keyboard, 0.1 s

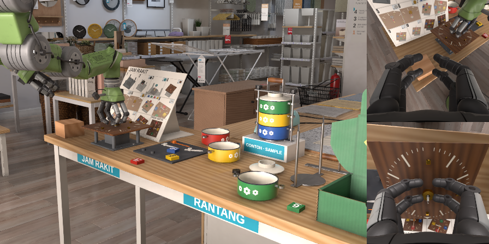R -271 380 1662, 0 100 0, -77 0 64, 16, tips 18 -16 131, 18 16 131, -18 17 131, -18 -17 131. L -532 265 1783, 78 62 13, 17 0 -99, 21, tips 18 18 147, 18 -18 147, -18 -18 147, -18 18 147. Base. Camera 462, 0 22 98, 100 0 0

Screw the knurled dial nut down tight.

R> a2 w3 e12 middle 0 -1 -1 ring 0 2 0
